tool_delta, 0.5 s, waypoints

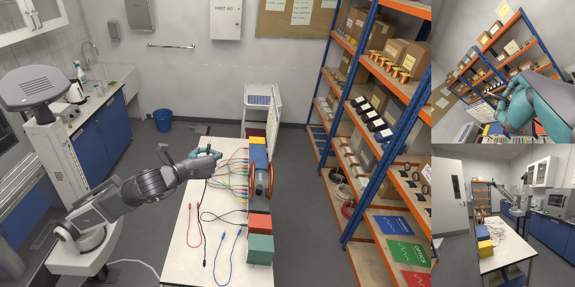R -19 500 649, 20 17 97, 98 -1 -20, 0, tips 20 36 104, 19 59 104, 7 33 71, -8 29 64, -17 31 57. Base. Camera 1152, 0 59 81, 100 -1 0

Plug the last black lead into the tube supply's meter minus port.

Rt500503498i501496498m500500500r500500499l500500501 B500500500
